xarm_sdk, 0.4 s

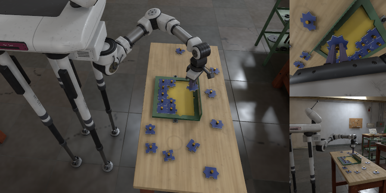R 693 -14 109, 1 1 -100, -55 -84 -1, 11. Base. Camera 510 -759 916, -6 62 -78, 100 9 0
arm.set_servo_cartesian([693.3, -14.3, 109.3, -179.3, 0.0, -33.1])
arm.set_gripper_position(85)
base.move(0.0, 0.0, 0.0)

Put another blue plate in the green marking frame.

arm.set_servo_cartesian([647.8, -107.6, 64.2, -179.7, 0.0, -14.0])
arm.set_gripper_position(0)
base.move(0.1, 0.0, 0.0)
